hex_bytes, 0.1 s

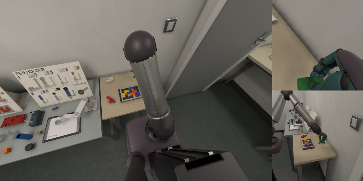R -3 637 573, -1 100 2, -57 -2 82, 6, tips 16 36 124, 24 57 125, 7 56 125, -10 40 59, -21 40 53. Camera 714, 0 85 52, 100 0 0

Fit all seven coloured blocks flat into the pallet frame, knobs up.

8D27807F17ED7FC959FFF80081A8007F37F38008008008008008008007FE8037EE
